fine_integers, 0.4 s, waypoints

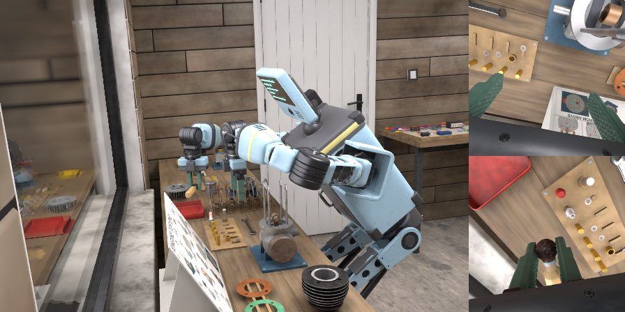R 622 -68 175, -1 0 -100, -93 37 1, 24. L 504 203 226, 0 -2 -100, 0 100 -2, 110. Base. Camera 755 1567 672, -17 -96 -23, -98 19 -6
62183,-6813,17496,17654,-25887,-48,2378,50364,20350,22557,-18,31373,-262,11000,0,0,0

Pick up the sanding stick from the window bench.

62187,-6806,17484,17759,-25865,-47,0,50405,20265,22579,27,31286,-239,11000,194,-1285,-117
